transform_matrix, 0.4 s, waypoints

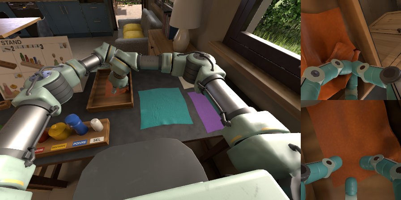R 606 97 46, 41 31 -86, -69 -52 -51, 29, tips 0 -23 147, 19 11 146, -20 12 147. L 777 62 35, 55 -15 -82, 83 9 55, 0, tips 0 8 146, 6 -1 145, -9 -5 146. Base. Head -10 48. Camera 105 -13 471, 65 -12 -75, -17 -98 0
right matrix: 0.601 -0.689 0.405 0.606 -0.799 -0.518 0.306 0.097 -0.001 -0.508 -0.861 0.046; gripper: 0.029; thumb: 0.000 -0.023 0.147; index: 0.019 0.011 0.146; middle: -0.020 0.012 0.147
left matrix: 0.010 0.832 0.554 0.777 0.985 0.088 -0.150 0.062 -0.173 0.548 -0.819 0.035; gripper: 0.000; thumb: 0.000 0.008 0.146; index: 0.006 -0.001 0.145; middle: -0.009 -0.005 0.146
base: 0.000 0.000 0.000
head: -0.174 0.839

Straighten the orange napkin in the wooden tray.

right matrix: 0.603 -0.685 0.408 0.612 -0.798 -0.517 0.309 0.103 -0.001 -0.512 -0.859 0.030; gripper: 0.030; index: 0.020 0.011 0.147
left matrix: 0.010 0.832 0.554 0.777 0.985 0.087 -0.149 0.062 -0.172 0.547 -0.819 0.035; thumb: 0.000 0.001 0.142; index: -0.003 0.002 0.140; middle: 0.002 0.001 0.140
head: -0.176 0.839
